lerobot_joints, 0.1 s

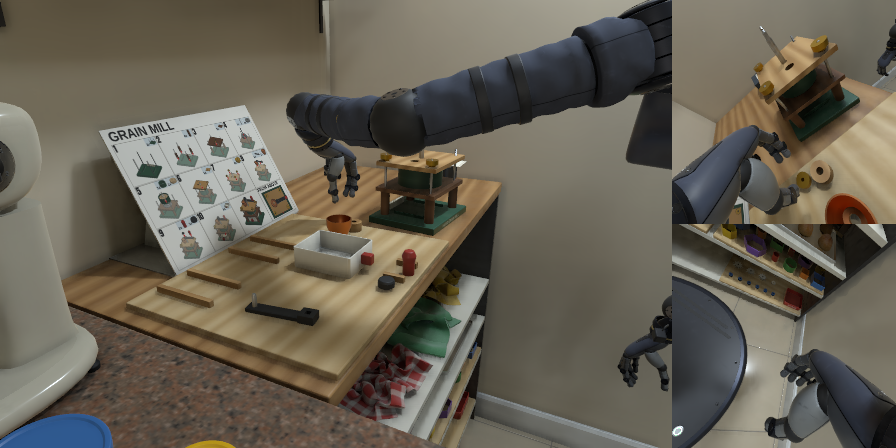R joints -24 12 -7 50 26 -10 -13, 96 -290 488, -37 0 -93, 93 0 -37, 60, tips 15 9 125, 21 84 126, 4 85 125, -12 85 122, -28 87 109. L joints 66 41 -64 59 104 -72 -67, 627 269 990, -1 0 -100, -26 97 0, 39, tips 15 -20 124, 24 -74 126, 7 -74 125, -10 -40 66, -21 -39 60. Torso joints 800. Camera -155 956 1308, 71 -61 -35, -65 -76 -1
{"right_j1.pos": -23.9, "right_j2.pos": 11.6, "right_j3.pos": -7.1, "right_j4.pos": 49.6, "right_j5.pos": 26.0, "right_j6.pos": -10.3, "right_j7.pos": -12.7, "right_grip.pos": 63, "right_thumb_x.pos": 15.0, "right_thumb_y.pos": 9.2, "right_thumb_z.pos": 124.5, "right_index_x.pos": 21.0, "right_index_y.pos": 84.4, "right_index_z.pos": 125.7, "right_middle_x.pos": 4.1, "right_middle_y.pos": 84.7, "right_middle_z.pos": 125.4, "right_ring_x.pos": -12.4, "right_ring_y.pos": 84.9, "right_ring_z.pos": 121.7, "right_little_x.pos": -27.5, "right_little_y.pos": 86.7, "right_little_z.pos": 109.4, "left_j1.pos": 65.6, "left_j2.pos": 41.4, "left_j3.pos": -64.1, "left_j4.pos": 59.0, "left_j5.pos": 104.0, "left_j6.pos": -72.1, "left_j7.pos": -67.3, "left_grip.pos": 40, "left_thumb_x.pos": 14.9, "left_thumb_y.pos": -20.3, "left_thumb_z.pos": 124.1, "left_index_x.pos": 23.5, "left_index_y.pos": -74.1, "left_index_z.pos": 125.8, "left_middle_x.pos": 6.5, "left_middle_y.pos": -73.6, "left_middle_z.pos": 125.5, "left_ring_x.pos": -9.7, "left_ring_y.pos": -40.4, "left_ring_z.pos": 65.9, "left_little_x.pos": -20.9, "left_little_y.pos": -38.7, "left_little_z.pos": 60.0, "t1.pos": 799.6}

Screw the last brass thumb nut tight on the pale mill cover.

{"right_j1.pos": -24.0, "right_j2.pos": 11.6, "right_j3.pos": -7.0, "right_j4.pos": 49.8, "right_j5.pos": 26.0, "right_j6.pos": -10.4, "right_j7.pos": -12.7, "right_grip.pos": 63, "right_thumb_x.pos": 15.2, "right_thumb_y.pos": 9.0, "right_thumb_z.pos": 124.5, "right_index_x.pos": 21.0, "right_index_y.pos": 83.7, "right_index_z.pos": 125.6, "right_middle_x.pos": 4.0, "right_middle_y.pos": 84.2, "right_middle_z.pos": 125.4, "right_ring_x.pos": -12.5, "right_ring_y.pos": 85.4, "right_ring_z.pos": 121.7, "right_little_x.pos": -27.5, "right_little_y.pos": 86.5, "right_little_z.pos": 109.4, "left_j1.pos": 63.0, "left_j2.pos": 41.3, "left_j3.pos": -64.8, "left_j4.pos": 58.7, "left_j5.pos": 103.0, "left_j6.pos": -66.7, "left_j7.pos": -65.6, "left_grip.pos": 40, "left_thumb_x.pos": 14.8, "left_thumb_y.pos": -20.2, "left_thumb_z.pos": 124.3, "left_index_x.pos": 23.5, "left_index_y.pos": -74.0, "left_index_z.pos": 125.8, "left_middle_x.pos": 6.5, "left_middle_y.pos": -73.7, "left_middle_z.pos": 125.4, "left_ring_x.pos": -9.7, "left_ring_y.pos": -40.5, "left_ring_z.pos": 65.8, "left_little_x.pos": -20.7, "left_little_y.pos": -38.6, "left_little_z.pos": 60.0, "t1.pos": 799.1}
